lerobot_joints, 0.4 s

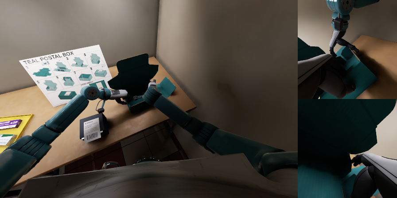R joints 33 6 -47 92 -19 -81 60, 539 -68 898, 22 -5 -97, 95 -23 22, 96, tips 15 -27 114, 20 121 115, 4 121 116. L joints 36 32 -42 91 73 -53 -40, 488 93 896, 10 -22 -97, -38 89 -25, 4, tips 16 -34 123, 16 -60 125, 7 -46 61. Torso joints 369. Base. Head -6 54. Camera 120 -7 1416, 59 -6 -81, -10 -99 0
{"right_j1.pos": 32.5, "right_j2.pos": 6.0, "right_j3.pos": -47.1, "right_j4.pos": 92.2, "right_j5.pos": -18.6, "right_j6.pos": -81.3, "right_j7.pos": 60.1, "right_grip.pos": 100, "right_thumb_x.pos": 15.0, "right_thumb_y.pos": -27.3, "right_thumb_z.pos": 113.9, "right_index_x.pos": 20.4, "right_index_y.pos": 120.7, "right_index_z.pos": 115.2, "right_middle_x.pos": 4.1, "right_middle_y.pos": 120.8, "right_middle_z.pos": 115.8, "left_j1.pos": 35.9, "left_j2.pos": 31.8, "left_j3.pos": -42.0, "left_j4.pos": 91.4, "left_j5.pos": 73.4, "left_j6.pos": -53.0, "left_j7.pos": -40.2, "left_grip.pos": 4, "left_thumb_x.pos": 16.2, "left_thumb_y.pos": -34.3, "left_thumb_z.pos": 123.2, "left_index_x.pos": 15.8, "left_index_y.pos": -59.8, "left_index_z.pos": 125.0, "left_middle_x.pos": 6.6, "left_middle_y.pos": -46.3, "left_middle_z.pos": 60.6, "t1.pos": 369.0, "forward.pos": 0.0, "left.pos": 0.0, "turn_left.pos": 0.0, "pan.pos": -5.8, "tilt.pos": 53.9}

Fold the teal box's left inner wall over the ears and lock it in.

{"right_j1.pos": 32.7, "right_j2.pos": 5.8, "right_j3.pos": -46.8, "right_j4.pos": 91.2, "right_j5.pos": -17.5, "right_j6.pos": -81.3, "right_j7.pos": 59.7, "right_grip.pos": 100, "right_thumb_x.pos": 15.0, "right_thumb_y.pos": -27.8, "right_thumb_z.pos": 113.5, "right_index_x.pos": 21.1, "right_index_y.pos": 114.4, "right_index_z.pos": 118.5, "right_middle_x.pos": 4.1, "right_middle_y.pos": 121.0, "right_middle_z.pos": 115.8, "left_j1.pos": 37.5, "left_j2.pos": 31.6, "left_j3.pos": -42.7, "left_j4.pos": 92.2, "left_j5.pos": 71.9, "left_j6.pos": -55.0, "left_j7.pos": -37.2, "left_grip.pos": 4, "left_thumb_x.pos": 16.4, "left_thumb_y.pos": -34.6, "left_thumb_z.pos": 123.0, "left_index_x.pos": 15.8, "left_index_y.pos": -60.3, "left_index_z.pos": 124.1, "left_middle_x.pos": 6.6, "left_middle_y.pos": -45.7, "left_middle_z.pos": 62.7, "t1.pos": 369.2, "forward.pos": 0.0, "left.pos": 0.0, "turn_left.pos": 0.0, "pan.pos": -5.8, "tilt.pos": 53.9}
